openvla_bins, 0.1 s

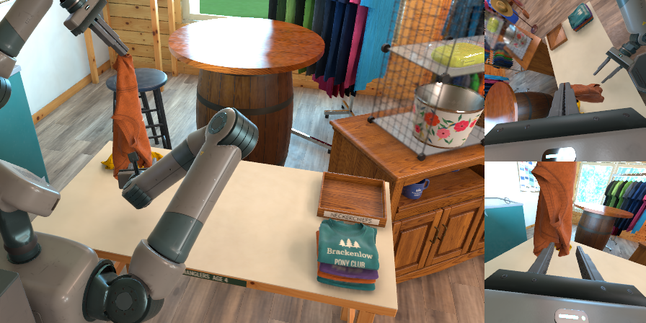R -320 5 1447, -15 -31 94, 99 -6 14, 56. L -356 -331 1318, 57 59 58, -36 81 -47, 3. Base. Camera 1045, 2 -83 -55

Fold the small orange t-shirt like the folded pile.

128 128 128 128 128 128 112 128 128 128 128 128 128 2 128 128 128
